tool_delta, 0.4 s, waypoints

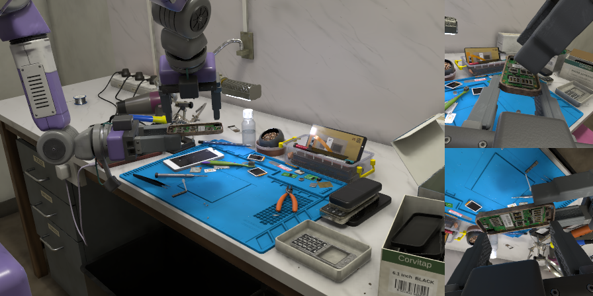R -71 277 874, -2 88 47, -100 0 -4, 78. L -109 326 877, 100 0 4, 4 0 -100, 47. Camera 463, -2 37 93, 100 5 0

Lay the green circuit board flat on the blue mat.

R509499518500500499500 L500500500500500500490
